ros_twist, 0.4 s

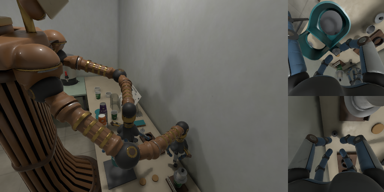R 781 -424 102, 7 -2 -100, -71 70 -6, 44, tips 0 -32 179, 31 0 178, 0 31 178, -31 0 178. L 440 -323 238, 0 0 -100, 0 100 0, 38, tips 0 29 162, 146 0 158, 0 -29 162, -145 0 158. Base. Camera 237 -869 948, 40 77 -50, 91 -40 10

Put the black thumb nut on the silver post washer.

right_twist: {linear: {x: 0.000, y: 0.000, z: 0.000}, angular: {x: 0.00, y: 0.00, z: 0.00}}
right_gripper: {position: 0.044}
right_thumb: {thumb_x: 0.000, thumb_y: 0.000, thumb_z: 0.000}
right_index: {index_x: 0.000, index_y: 0.000, index_z: 0.000}
right_middle: {middle_x: 0.000, middle_y: 0.000, middle_z: 0.000}
right_ring: {ring_x: 0.000, ring_y: 0.000, ring_z: 0.000}
left_twist: {linear: {x: 0.001, y: -0.001, z: 0.091}, angular: {x: 0.00, y: 0.00, z: 0.00}}
left_gripper: {position: 0.038}
left_thumb: {thumb_x: 0.000, thumb_y: 0.000, thumb_z: 0.000}
left_index: {index_x: 0.000, index_y: 0.000, index_z: 0.000}
left_middle: {middle_x: 0.000, middle_y: 0.000, middle_z: 0.000}
left_ring: {ring_x: 0.000, ring_y: 0.000, ring_z: 0.000}
cmd_vel: {linear: {x: 0.000, y: 0.000}, angular: {z: 0.000}}
